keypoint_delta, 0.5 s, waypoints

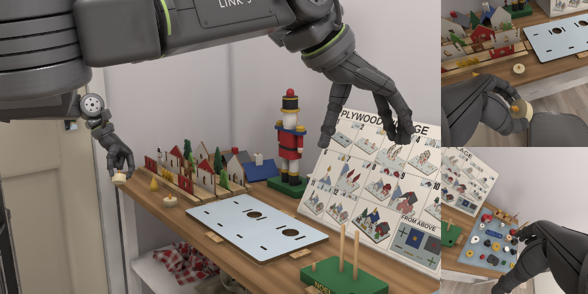R 175 163 602, 0 100 0, 98 0 21, 81, tips 13 -10 103, 18 89 104, 3 90 105, -11 90 102, -24 88 86. L -288 413 1231, -2 80 -60, -71 -43 -55, 31, tips 13 -16 104, 20 -59 105, 5 -60 105, -8 -36 47, -18 -36 43. Base. Camera 1280, -1 27 96, 100 4 0

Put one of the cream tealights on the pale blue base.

R501500500499501500499501500 L644492415508479483498463452t501485496i499507498m500508497r500501500l500500500 B500500500
